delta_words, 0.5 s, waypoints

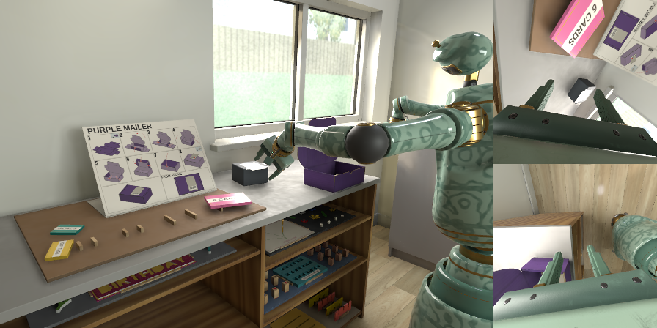R 658 297 1511, -13 99 11, 77 17 -62, 47. L 66 287 1140, -38 66 64, -57 -71 40, 76. Base. Camera 440, 0 23 97, 100 -1 0

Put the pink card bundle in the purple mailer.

R right 0 L left 92 down 6 near 73 tipaway 5 cw 18 tipleft 16 B500500500
